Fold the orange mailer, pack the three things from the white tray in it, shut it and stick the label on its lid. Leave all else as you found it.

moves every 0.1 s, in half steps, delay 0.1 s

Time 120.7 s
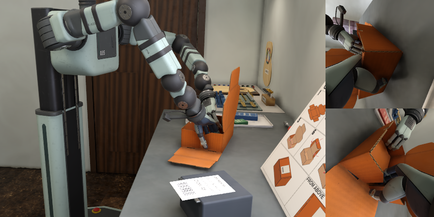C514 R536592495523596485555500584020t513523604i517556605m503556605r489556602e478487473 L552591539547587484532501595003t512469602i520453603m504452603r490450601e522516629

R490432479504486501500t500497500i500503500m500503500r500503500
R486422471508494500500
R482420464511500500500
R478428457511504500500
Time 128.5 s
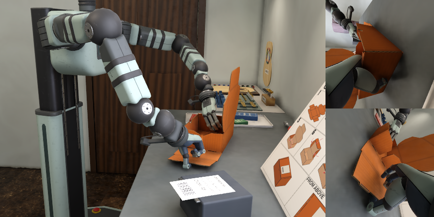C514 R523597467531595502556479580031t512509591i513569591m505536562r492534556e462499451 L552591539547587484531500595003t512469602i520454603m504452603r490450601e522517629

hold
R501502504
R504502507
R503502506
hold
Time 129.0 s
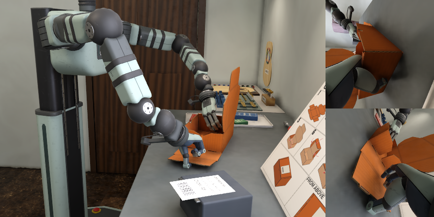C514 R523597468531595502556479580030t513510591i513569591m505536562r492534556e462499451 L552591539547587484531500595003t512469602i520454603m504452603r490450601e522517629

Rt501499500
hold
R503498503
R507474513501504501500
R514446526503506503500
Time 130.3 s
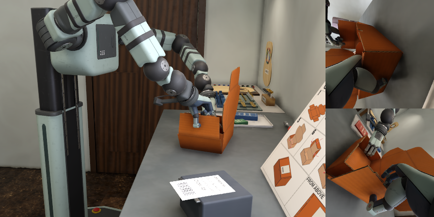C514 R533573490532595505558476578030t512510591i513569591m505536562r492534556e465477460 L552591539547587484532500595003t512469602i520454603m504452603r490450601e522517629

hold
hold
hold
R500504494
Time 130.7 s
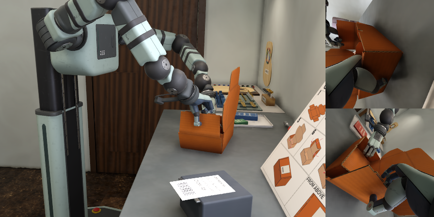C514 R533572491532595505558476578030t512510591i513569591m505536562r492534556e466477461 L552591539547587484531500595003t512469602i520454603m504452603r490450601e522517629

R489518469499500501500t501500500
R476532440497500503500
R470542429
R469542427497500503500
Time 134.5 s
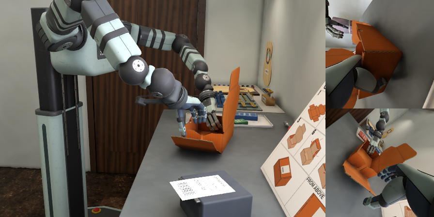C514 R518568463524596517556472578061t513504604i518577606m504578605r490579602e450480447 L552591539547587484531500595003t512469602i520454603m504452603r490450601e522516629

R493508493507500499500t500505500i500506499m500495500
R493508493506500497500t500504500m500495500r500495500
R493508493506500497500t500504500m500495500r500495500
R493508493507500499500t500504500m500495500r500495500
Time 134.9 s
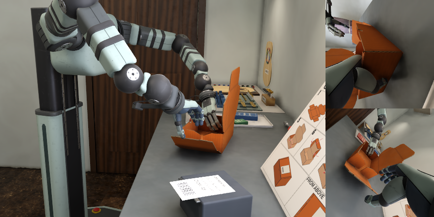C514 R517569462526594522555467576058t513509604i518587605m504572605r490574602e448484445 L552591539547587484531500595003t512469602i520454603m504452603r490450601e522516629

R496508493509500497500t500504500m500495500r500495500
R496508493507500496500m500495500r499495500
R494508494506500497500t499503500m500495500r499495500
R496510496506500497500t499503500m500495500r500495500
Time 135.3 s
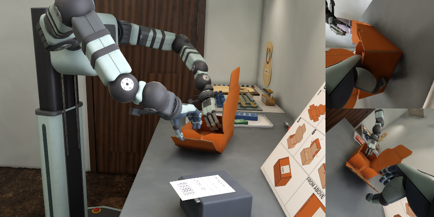C514 R515571460528592528554461574050t513513604i517587605m504565605r490567602e446489442 L552591539547587484531500595003t512469602i520454603m504452603r490450601e522516629

R496510496507500499500t500504500m500495500r500495500
R496510496507498499500t500503500m500495500r500495500
R496514496506498497500t500504500m500495500r500495500
R496532496513500493500m500495500r500495500
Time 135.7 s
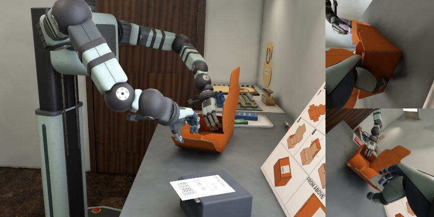C514 R515572459529590532553457573044t513516604i517587605m504560605r489561602e445493441 L552591539547587484531500595003t512469602i520454603m504452603r490450601e522516629

R496550496521498490500t500504500m500495500r500495500
R497564497523498489500t500507500m500495500r500495500
R503566506520498489500t500503500r500495500
R512556536514498492500t500503500
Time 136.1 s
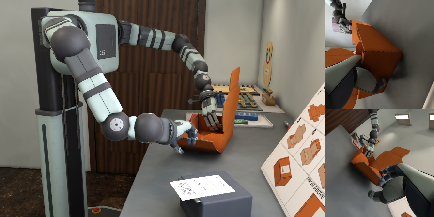C514 R514582459535583544549444567037t513521605i517587605m504554605r489555602e444513440 L552591539547587484531500595003t512469602i520454603m504452603r490450601e522516629

R527540566509500494500t500497500i500497501m500506500r500506500
R535512583496498499500t501510497i500491502m500499499r500511500
R537490587482494501500t502518494i500485503m500497499r500509500
R534472578473490504500t501513496i500484503m500499500r500506500
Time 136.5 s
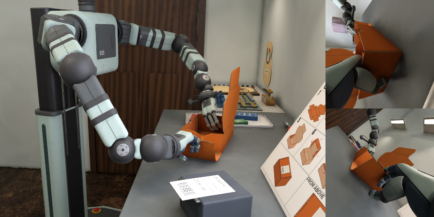C514 R518589470538579549546438564034t513523604i518588604m504551604r489558602e448522445 L552591539547587484531500595003t512469602i520454603m504452603r490450601e522516629

R530464568474484505500t500496501i499484502m500510503
R518474544484488504500t499481504i500485500m500513503
R505490517493494501500t499480504i500490499m500513503
Rt499482502i500492498m500515502
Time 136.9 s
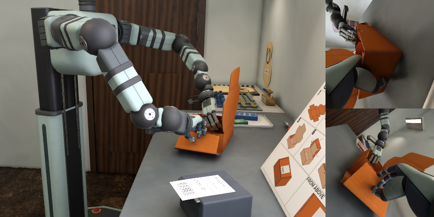C514 R524583484533586539541450576020t513529603i517570607m504552604r489563602e459504448 L552591539547587484532501595003t512469602i520454603m504452603r490450601e522516629

R501502499t499491501i500494498m499514501
Rt500498500m499512500
Ri500496499m499508500
Ri500498499m500499500
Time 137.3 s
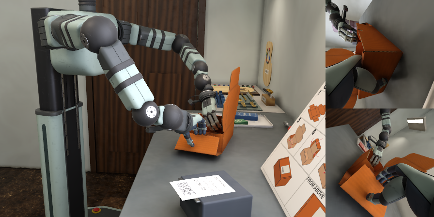C514 R524583484532587538540451577040t512513605i518563605m503569605r489564602e459503449 L552591539547587484531500595003t512469602i520454603m504452603r490450601e522516629

R500498500m500495500
R497478491e489482491
R496454484499502501500t500498500i500504501m500499500r500503500e480458488
R500434483489502505500t500494500i500509501m500504500r500507500e483424497
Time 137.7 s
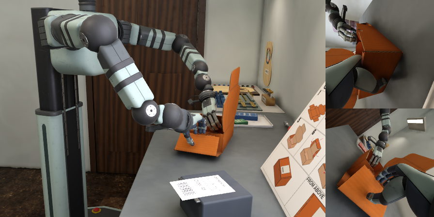C514 R524581484532587538540451577036t513514605i518561604m503566605r489564602e458502448 L552591539547587484532500595003t512469602i520454603m504452603r490450601e522516629

R505424482477502508500t500498500i500504501m500501500r500502500e493396515
R502420468473500509500t500497500i500505501m500503500r500503500e488396520
R492430455474498511500t500495500i500505500m500505500r500505500
R491456464483498508500t500491500i500509500m500509500r500509500
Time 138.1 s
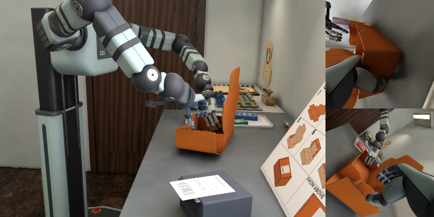C514 R524565478528593525543464583044t513511605i518567605m503568605r489568602e455482450 L552591539547587484532501595003t512469602i520454603m504452603r490450601e522517629

Rt500489500i500511500m500511500r500511500
Rt500488500i500511500m501511500r500511500
Rt500491500i500509500m501509500r500509500
R503500500
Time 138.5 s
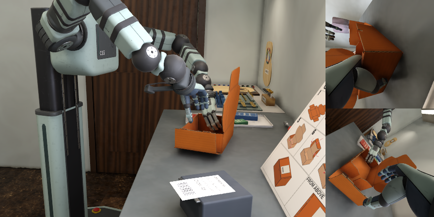C514 R523560473525595518544472586067t512500605i518579606m503579605r489579603e453475451 L552591539547587484531500595003t512469602i520454603m504452603r490450601e522517629

hold
R503500506503498500500t500497499i500502500m500503500r500503499
R510502519506496500500i500502500
R512516524513494499500t500497499i500503499m500503500r500503500
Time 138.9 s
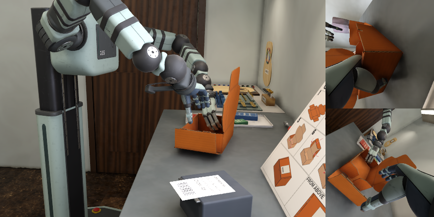C514 R523560474524595519543472586078t512494605i518585605m504585605r489585602e454475451 L552591539547587484531500595003t512469602i520454603m504452603r490450601e522517629

R511544517524494493500t500497499m500503500r500503500
R506568506533496488500
R500580497534498484500i500503499m500502500r500502500
R499580496531500484500
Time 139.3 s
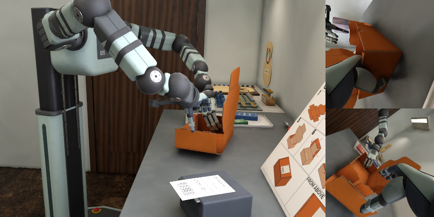C514 R525568478528589535538456581081t512491603i518585605m504588605r489589602e456492447 L552591539547587484532501595003t512469602i520454603m504452603r490450601e522517629

R500574503527500488500
R504560516520500492500
R511538531510500496500
R516516540
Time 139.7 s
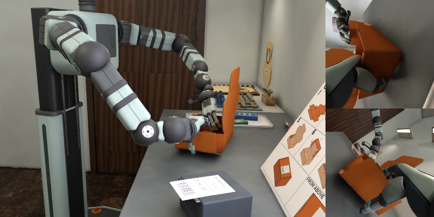C514 R526583479536577552533437570081t512490603i518588605m504589605r489590602e454520448 L552591539547587484531500595003t512469602i520454603m504452603r490450601e522516629

R518492541501500499500
R516476537
R514466534499500501500
R514464534494500503500t501501501
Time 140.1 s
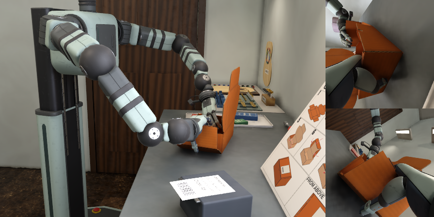C514 R529582488537576554532435569081t512488603i518588605m504589605r489590602e458519450 L552591539547587484531500595003t512469602i520454603m504452603r490450601e522516629

R518470538493500504500t501502501
R516480537491502506500t501505502i500499500m500498500r500497500
R511492526491502503500t501507502
R508502517491500503500t501502501i500497501m500497500
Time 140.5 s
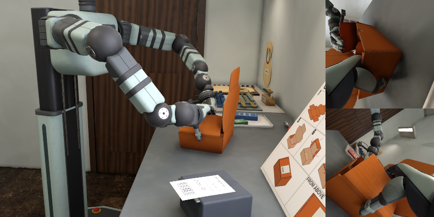C514 R533576495535580549534440572081t512488603i518587605m504589605r489590602e462507451 L552591539547587484531500595003t512469602i520454603m504452603r490450601e522517629

R507506513493500504500t500503501i500501500m499500500r500496500
R505506511494500503500t500511503i500497501m500498501r500495500
Rt501522504i500492502m500495501
R501502501t501534503i499484503m500491501
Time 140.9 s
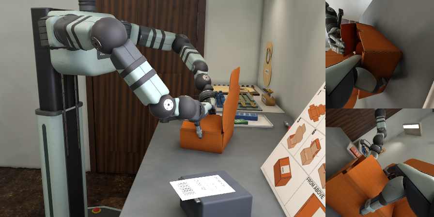C514 R534577498533583545535445576081t512490603i518584606m503587606r489585602e465504453 L552591539547587484531500595003t512469602i520454603m504452603r490450601e522517629

Rt501537501i499481502m500491500
Rt501535501i499482502m500492499
Rt501529502i500485501m500496499r500497500
Rt501522502i500491500m500501499
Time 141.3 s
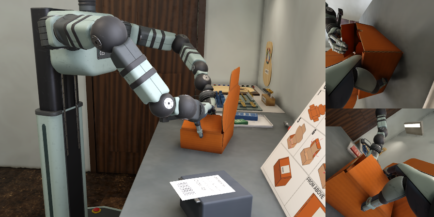C514 R534577498533584544536446576070t512495605i517579607m503577606r489583602e465503453 L552591539547587484531500595003t511469602i520454603m504452603r490450601e522517629

R503502506500498500500t501519502i500494500m500503500
R501504504496498501500t501516502i500497500m500504500
R503506503493500504500t501525502i500491501m500500501
R501508501491500506500t501535500i500483501m500495500
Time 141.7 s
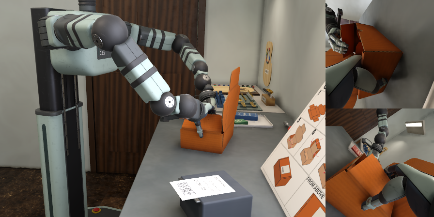C514 R534577498532585542536448577070t512496605i517579606m503578605r489580602e465502454 L552591539547587484531500595003t512469602i520454603m504452603r490450601e522517629

R500508500490500504500t501536499i500482501
R501510501490500504500t502537497i499479500m500493499r500497500
R503512506487500507500t502537496i499479499m500495499r500495500
R504518507479500510500r500496500
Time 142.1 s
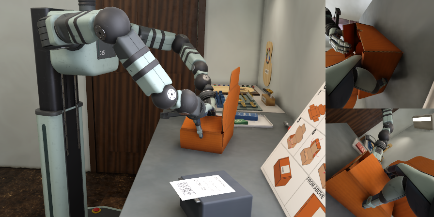C514 R533578497528590534539457581063t512500606i518577606m503573605r489579602e467497456 L552591539547587484531500595003t511469602i520454603m504452603r490450601e522517629

R504522507473498512500r500494500
R504524507471498514500t503536496i500485500r500494500e523474533
R504526507476500512500
R503528503481500507500i500485500r500497500
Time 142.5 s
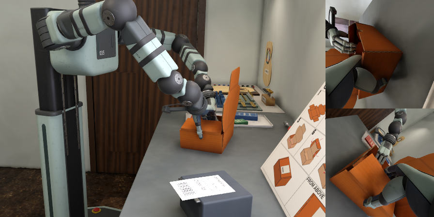C514 R533581497520597515542478588056t512502605i517573606m504570605r489575602e471489462 L552591539547587484531500595003t511469602i520454603m504452603r490450601e522517629

R500528500487500501500
R499526499492500494500
R497524497496502490500
R496524499499502487500t503530496i499482499r500496501
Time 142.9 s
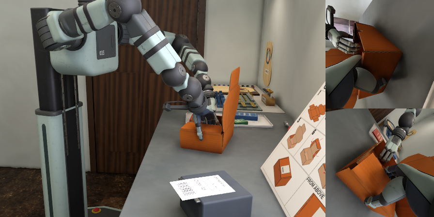C514 R533584497518598502542491590054t511505605i518574606m504570605r489575602e474485467 L552591539547587484531500595003t511469602i520454603m504452603r490450601e522517628

R496522499499502484500t504528497r500493500
R494522497499502482500
R493520498502502479500
R492518497503502477500
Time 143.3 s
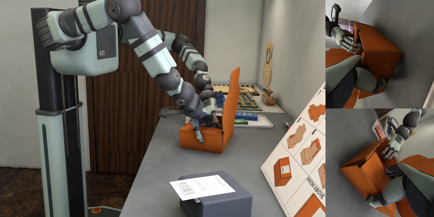C514 R533587495529596498543489590050t511509605i517573605m504570605r489576602e473486465 L552591539547587484531500595003t511469602i520454603m504452603r490450601e522517629

R492514497505504476500
R492518497506504475500
R492524494510504476500
R493530493515504478500t504525497i500486500r500494500
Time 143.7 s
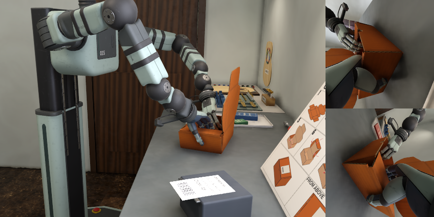C514 R533587494546589501541478588048t511511605i517573605m504570605r490578602e470492459 L552591539547587484531500595003t511469602i520454603m504452603r490450601e522517629

R494532491513504482500
Rt504524497r500494500
Rr499494501
hold
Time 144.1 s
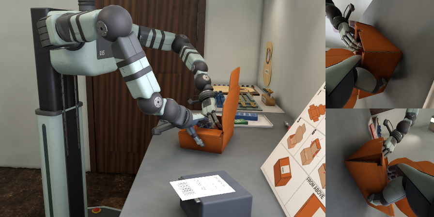C514 R533588493554584506540468586048t510513605i516577604m504570605r490581602e468497457 L552591539547587484531501595003t511469602i520454603m504452603r490450601e522517628

R496526496501502496500
Rr500495501
hold
R496522496503502500500t502513499i500490501r500497500
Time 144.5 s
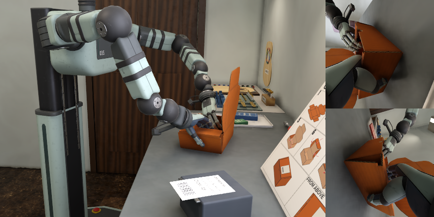C514 R533588493554584506540468586048t510513605i516577604m504571605r490582602e468497457 L552591539547587484531501595003t511469602i520454603m504452603r490450601e522517628

R494514497507500502500t500501500i500499500m500499500r500499500
R496502499511498503500t500499500i500500501m500501500r499500500
R497492500515496505500i500499500r499500500
R497484503521494505500t501500500i500499500m500501500
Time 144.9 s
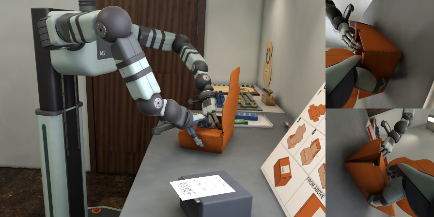C514 R532587493551585512540465585052t509511605i516580604m504571605r490583602e467497456 L552591539547587484532501595003t511469602i520454603m504452603r490450601e522517629

R499478504523494503500t501501500i500499500m500501500r500501500
R499478504524492505500t501498500i500503500m500505500r501504500
R499478504527492505500t503492500i501505501m500508500r500506500
R500480503528492503500t504495500i502502501m500505500
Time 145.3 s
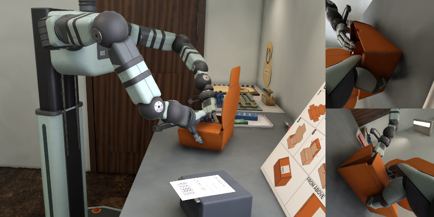C514 R532583495546584529537452579061t509504604i516582604m504574605r490585602e465500454 L552591539547587484531501595003t512469602i520454603m504452603r490450601e522517629

R500480503531490501500t505493500i503502501m500506500r500504500
R499480501535488499500t504496500i502501501r500502500
R497480500541488496500t504497500i502502500m500504500
R494486497537490495500t502509501i500494501m500497500r500496500
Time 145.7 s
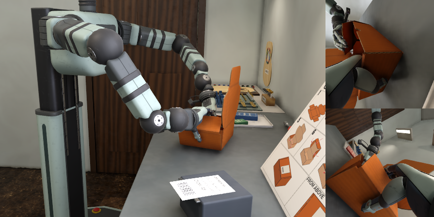C514 R532577496543571556531430564081t511491603i518588604m503582605r490590602e461516451 L552591539547587484531501595003t512469602i520454603m504452603r490451601e522517629

R494496497t502524502i499486502m500492500r500493500
R499502499t503540500i498480502m500488500r500490500
R500502503t505547496i499480500m500489499r500490500
R500504503i499485500r500492500 Li497513494r500503499
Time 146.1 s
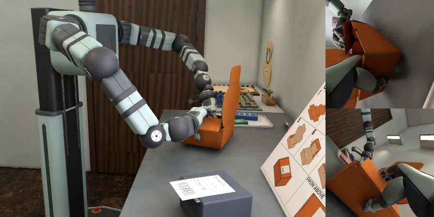C514 R531577494542566562529425560067t510496604i517577607m503576605r490582602e459522452 L552591539547587484531500595004t512469602i520454603m504452603r490451601e522517629

R503504506m500492499
R504504510r500495500
R505502511m500493500r500495500
R505502511t507536496r500495500
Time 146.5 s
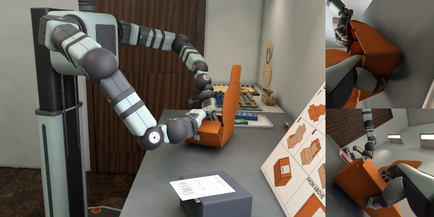C514 R530578492542567561530426561058t509503604i517573607m503573605r490576602e459522451 L552591539547587484532501595004t512469602i519454603m504453603r490452601e522517629

R505502511m500493499r499495500
R503502511i500491500
R503502511
R504502513t507534495r500497500
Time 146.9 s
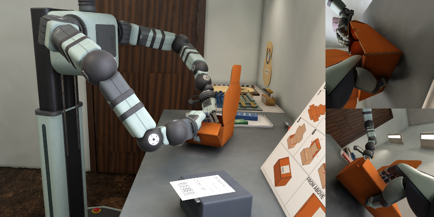C514 R529579491542567561529426561054t509505605i517572607m503572605r489575602e458524452 L552591539547587484532501595004t512469602i519454603m504453603r490452601e522517629

R505500514
hold
Rt507532495
hold
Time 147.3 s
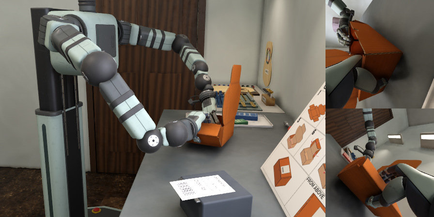C514 R529580491542567561529426561052t510506605i517571607m503571605r490575602e458524452 L552591539547587484532501595004t512469602i519454603m504453603r490452601e522517629

R501500501500500500500
hold
Rt507534492i500485497m500488498r500494500
Rt507533492
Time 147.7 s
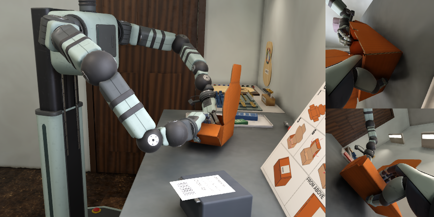C514 R529580490542568561529427562049t511509605i517571607m503571605r490575602e458524452 L553591539546587483532501595004t512469602i519454603m504452603r490452601e522517629

R500500500500500500500r499493500
Ri499488498r499493500
hold
Ri499487499r499493500
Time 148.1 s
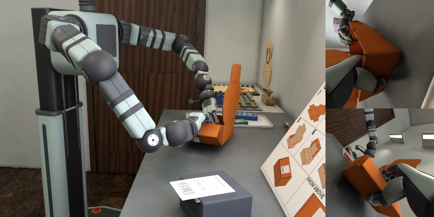C514 R529580490541568560529428562045t511511605i517569605m503568605r491573602e458524451 L553591539546587483532501595004t512469602i519454603m504452603r490452601e522517629

hold
R500500500500500500500
hold
hold
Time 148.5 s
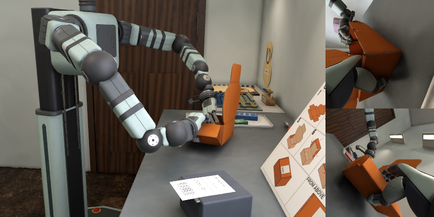C514 R529580490541569560528428563045t511511605i517570605m503568605r491573602e458524451 L553591539546587483532501595004t512469602i519454603m504452603r490452601e522517629

hold
R504494513506502500500t504520496i500491499m500495499r499496500
R508490523510502499500t501505500i500498500m500499500r500499500
R508492520t501501500i500501500m500501500r500501500
R507496516i500502500
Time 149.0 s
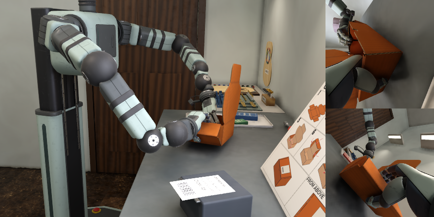C514 R529579491542567562529426561051t510504604i517569605m503568605r491572602e458524452 L553591539546587483532501595004t512469602i519454603m504453603r490452601e522517629

Rt501507500i500501500m500501500r500501500
R503498506t501505500i500504500m500504500r500504500
Rt502502501i500507501m500507500r499507500
Rt503503501i501507500m500507500r499508500
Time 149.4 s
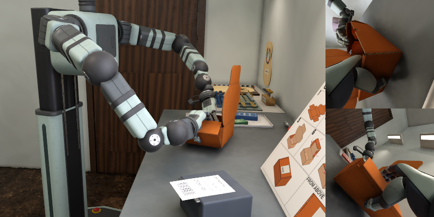C514 R530579493542566562529425560062t510500604i517576605m503574605r491578602e459524452 L552591539547587484532501595004t512469602i519454603m504452603r490452601e522517629

R503498503501500501500t504500501i501509500m500509500r498510499
R501500499t504501501i501507499m500508499r499509499
R493502487t504498500i501509498m500508499r499509499
R486504474t503498501m500503500r500503500
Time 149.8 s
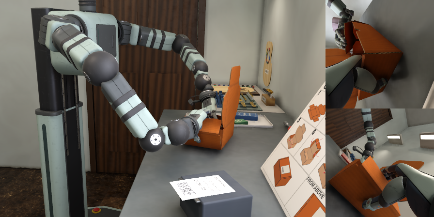C514 R530579493542566562529425560073t513498604i518585605m503583605r489588602e459525452 L552591539547587484532500595004t511469602i519454603m504452603r490451601e522517629

R485500464t502494500i500504499m500504501
R485494462t500492498i500501500m500505500
R482482462499500501500t498494498m500504500
R482466462496500501500t498497499i500499501
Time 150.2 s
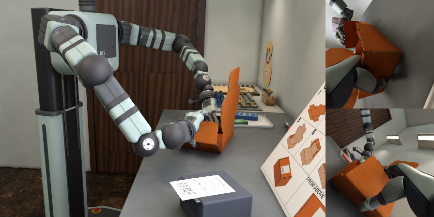C514 R527578485542566562529425560081t515491604i518591604m503588605r489590602e455527450 L552591539547587484532500595003t511469602i519454603m504452603r490450601e522517629

R485454467494500503500
R488450473493500504500t499500500
R493466484
hold
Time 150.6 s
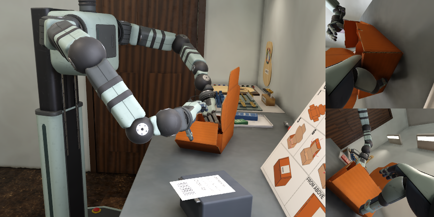C514 R524568478541570559531429563081t513489603i518588605m503589605r489590602e452515445 L552591539547587484532500595003t511469602i519454603m504452603r490450601e522517629

hold
hold
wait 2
R501500504
hold
